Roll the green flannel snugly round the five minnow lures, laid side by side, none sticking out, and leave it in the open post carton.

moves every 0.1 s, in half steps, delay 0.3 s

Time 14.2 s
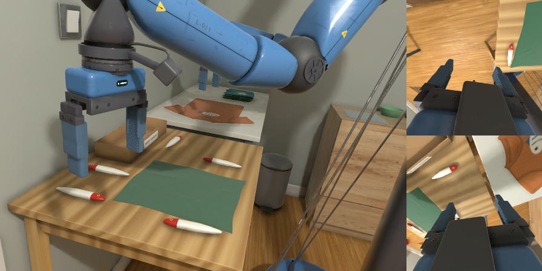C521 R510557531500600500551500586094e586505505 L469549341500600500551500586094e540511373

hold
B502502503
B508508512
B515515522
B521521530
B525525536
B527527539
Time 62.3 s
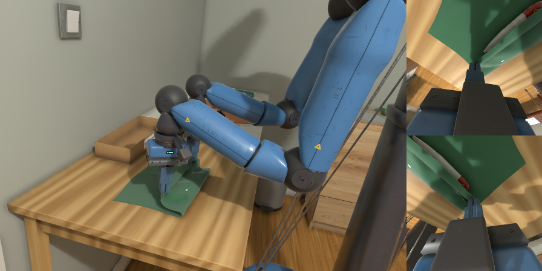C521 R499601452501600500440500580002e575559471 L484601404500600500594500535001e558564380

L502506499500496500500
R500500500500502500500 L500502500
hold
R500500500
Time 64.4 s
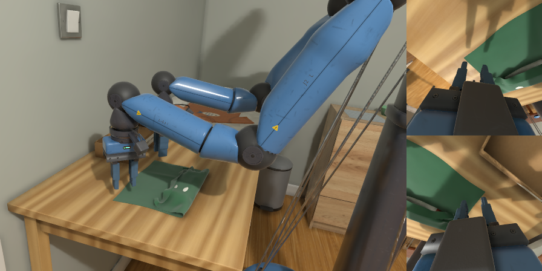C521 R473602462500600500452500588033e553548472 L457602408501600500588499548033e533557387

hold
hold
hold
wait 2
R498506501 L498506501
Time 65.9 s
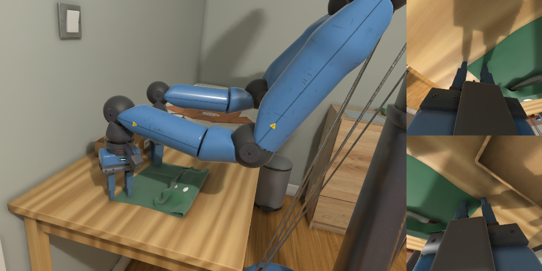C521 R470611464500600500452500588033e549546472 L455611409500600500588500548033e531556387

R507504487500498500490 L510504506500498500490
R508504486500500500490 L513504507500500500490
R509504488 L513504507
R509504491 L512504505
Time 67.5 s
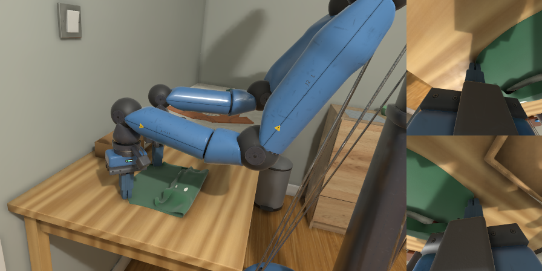C521 R471612460500600500452500588001e550546471 L458612411500600500587500549002e534557387

R506492499500492500500 L505492497500508500500
R508478498500484500500 L510478497500516500500
R513466495500478500500 L512466498500524500500
R518458495500472500500 L519460496499530498500
R522454494500466500500 L522456494499532498500
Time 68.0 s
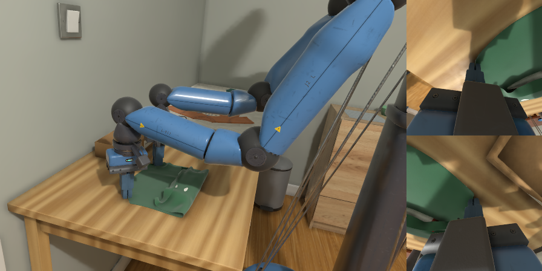C521 R472611460500600500448500585001e551547471 L459611411500600500589500545002e535558387

R526454493500464500500 L524454493500534500500
R527456492499466498500 L526456493500536500500
R531460490499466498500 L529462491501534506500
R534462488500464500500 L531468490502532512500
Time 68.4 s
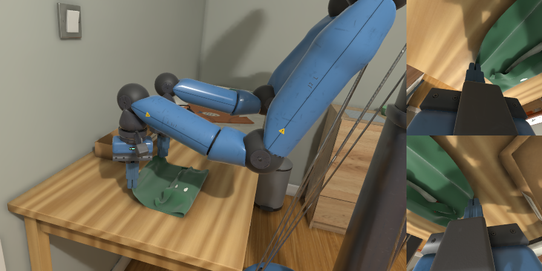C521 R477601459499600500430500571001e555550471 L463601410500600500597500523002e537559386

R539468487501466502500 L535472489502532512500
R542474488500468504500 L538474490501532513500
R543480487500468509500 L540480489500532512500
R543486487500468512500 L543484487499534510500
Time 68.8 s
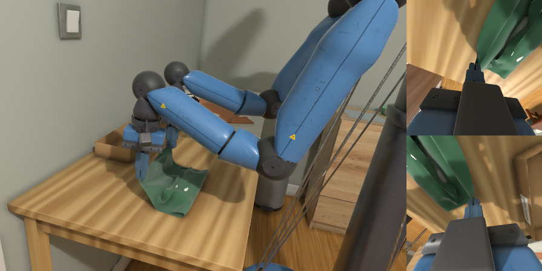C521 R484592457499600500413500550001e560553470 L470593408494600502600507497002e544561384

R545492486499468510500 L545490486497534506500
R547498485500466509500 L547496485496534505500
R547504485501466506500 L547504485497534502500
R548510487503466501500 L547510485495534498500
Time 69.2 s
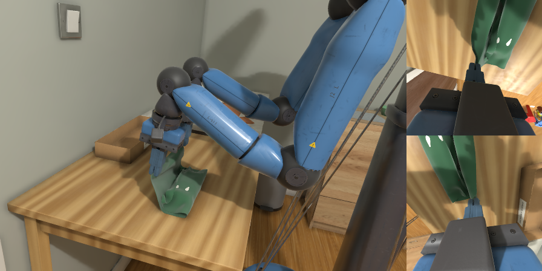C521 R493588454492600499404493527001e570557471 L479589405486599504595515471002e555564381

R545518486503466498500 L545516486494534497500
R542524485504466495500 L542522488494534494500
R537530488504466491500 L535528489492534491500
R532534491503466489500 L529532491491532489500
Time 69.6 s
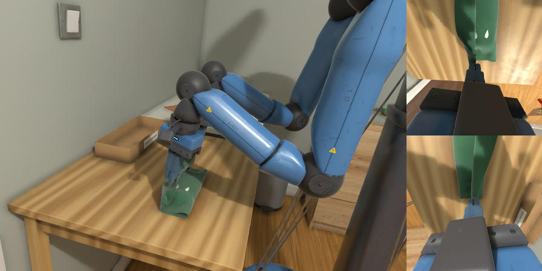C521 R504589451489599497401489500001e581561472 L490590402486599504584514447002e566565378

R526538493505468488500 L524538493493532488500
R519540494505470488500 L518538495495532487500
R511540496502472495500 L511536496497528490500
R503536498500476500500 L506532499498524497500
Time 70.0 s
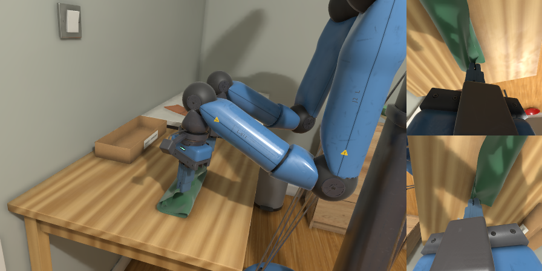C521 R512597448496600498404496474001e586563473 L497597400494600502568505427002e572565376

R500526500500482500500 L504524500499518498500
R499514503500488500513 L502514499500510500512
R498506501 L500506500
R500502500
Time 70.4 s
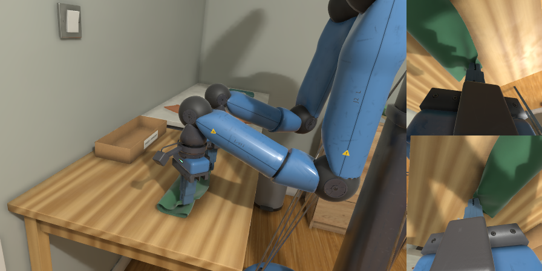C521 R514605448500600500411500455001e588563473 L499605399500600500551500414002e573565375

hold
hold
hold
hold
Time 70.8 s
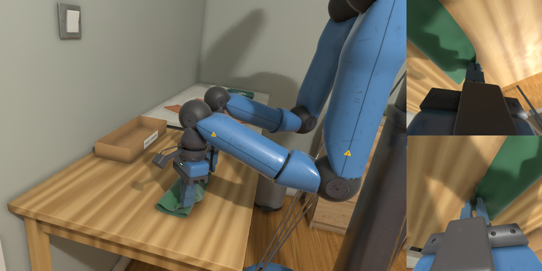C521 R514606448500600500412500452014e588563473 L499606399500600500549500413008e573565375

hold
R500498500 L500498500
R500488500 L499488498
R498478501500502500540 L497480499500500500540
R496480505500510500540 L493482499500490500540
R493486508500520500540 L491486500500480500540
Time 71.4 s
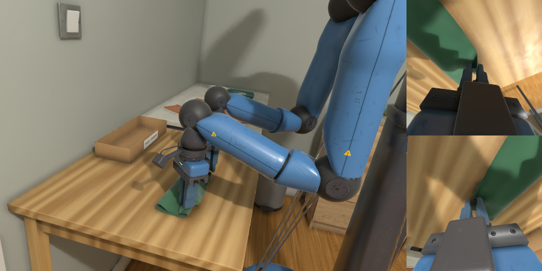C521 R514606448500600500412500452014e588563473 L499605399500600500549500413014e573565375

R491488509500528500540 L491490500500472500540
R491492509500532500540 L490494499500466500540
R491494509500536500540 L490496499501464502540
R491496509500536500537 L488496500501464502540
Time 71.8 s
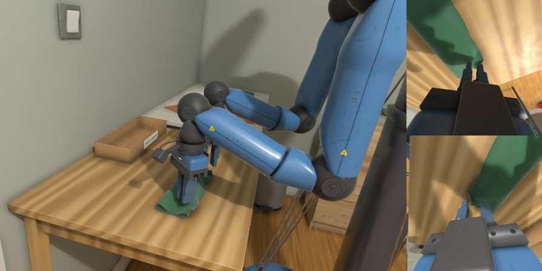C521 R513602449500600500408500462036e587563473 L498602399500600500558500418019e571565376

R491496512500536500500 L488496500501464502539
R491496512500536500500 L487496498500464500500
R491496512500536500500 L486496499500464500500
R491498512500534500500 L487496501501466502500
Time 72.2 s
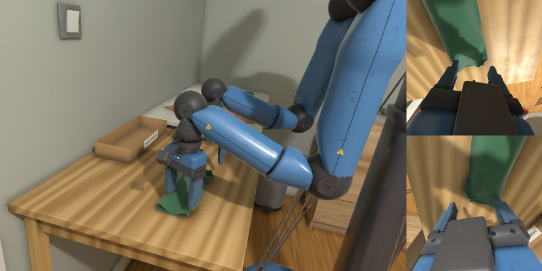C521 R511601451500600500401500488093e585562473 L495601399499600500578501438077e570565376

R490498510500530500500 L488498500501470502500
R492496507500526500500 L490498499500474500500
R496498505502518499500 L495498498500482500500
R497498504502512499500 L497498499501490502500
